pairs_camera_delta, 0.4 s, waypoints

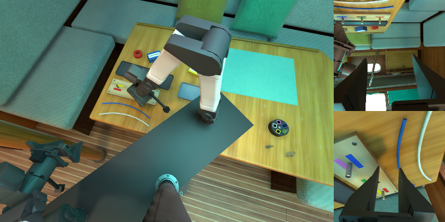R -118 -36 765, -43 22 88, -61 64 -46, 32. L -354 122 563, 9 -69 72, -100 -6 7, 75. Camera 760, 0 -36 -93

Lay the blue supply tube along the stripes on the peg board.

R: position x=-16 y=+21 z=+16 rotation rx=+12.8 ry=-1.3 rz=-12.5
